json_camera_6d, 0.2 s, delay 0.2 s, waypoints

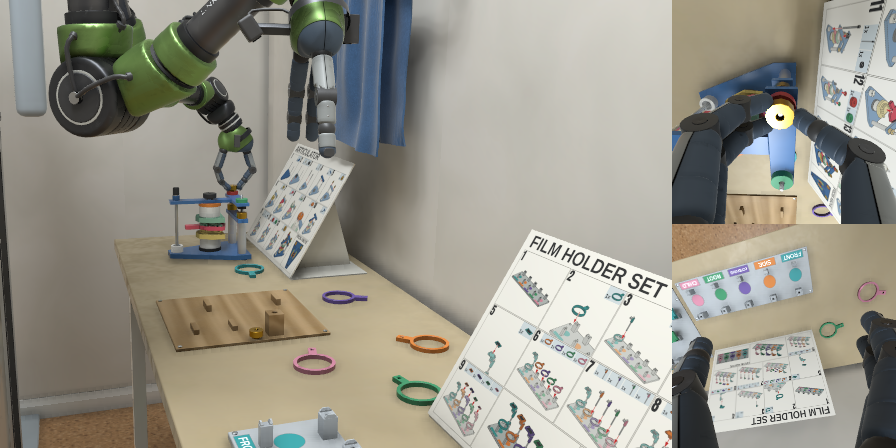R -25 -99 813, -3 97 22, -21 -22 95, 126, tips 0 -75 146, 12 74 147, -12 74 147. L -265 -103 1887, -7 98 21, 97 1 26, 15, tips 0 15 144, 12 -18 147, -12 -16 146. Base. Camera 481, 3 -98 -22
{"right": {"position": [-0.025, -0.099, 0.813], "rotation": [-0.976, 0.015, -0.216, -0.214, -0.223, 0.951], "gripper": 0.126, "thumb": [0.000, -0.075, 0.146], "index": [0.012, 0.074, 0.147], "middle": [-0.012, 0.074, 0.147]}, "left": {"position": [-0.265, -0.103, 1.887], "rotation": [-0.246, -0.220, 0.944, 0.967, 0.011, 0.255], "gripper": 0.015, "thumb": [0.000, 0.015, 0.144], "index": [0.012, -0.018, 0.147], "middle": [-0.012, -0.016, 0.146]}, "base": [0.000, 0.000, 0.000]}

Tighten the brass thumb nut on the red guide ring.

{"right": {"position": [-0.024, -0.099, 0.814], "rotation": [-0.976, 0.025, -0.217, -0.217, -0.222, 0.951], "gripper": 0.126, "thumb": [0.000, -0.075, 0.146], "index": [0.012, 0.074, 0.147], "middle": [-0.012, 0.074, 0.147]}, "left": {"position": [-0.265, -0.101, 1.884], "rotation": [0.614, -0.152, 0.775, 0.788, 0.183, -0.588], "gripper": 0.001, "thumb": [0.000, -0.008, 0.132], "index": [0.012, 0.005, 0.137], "middle": [-0.012, 0.005, 0.137]}, "base": [0.000, 0.000, 0.000]}
